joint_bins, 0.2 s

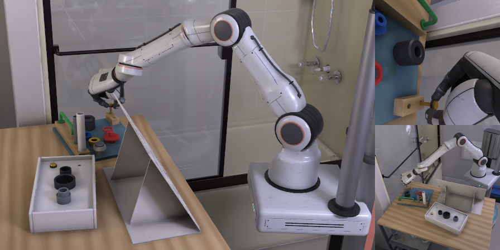R joints 30 37 86 -68 21 19, 691 -470 77, -13 -59 -80, 98 -22 0, 6, tips 22 45 176, 23 83 178, 9 62 101, -14 57 89, -30 56 80. Torso joints 462. Base. Camera 402 1439 886, -1 -91 -42, -100 -1 4

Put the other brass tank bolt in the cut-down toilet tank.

126 116 125 156 139 93 0 128 128 128 128 128 128 128 128 126 128 128 127 128 128 127 128 128 128 128
